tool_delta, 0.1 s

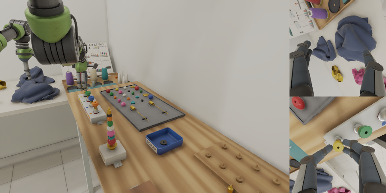R -320 334 887, 0 100 0, 7 0 -100, 24, tips 0 -21 145, 12 20 147, -12 19 146. L -647 271 1028, -5 83 56, -10 55 -83, 126, tips 0 75 145, 12 -74 147, -12 -74 147. Base. Camera 419, 0 40 92, 100 -1 0

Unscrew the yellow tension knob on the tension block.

R500501502500500539504t500499500i500502500m500502500 L500500500 B500500500
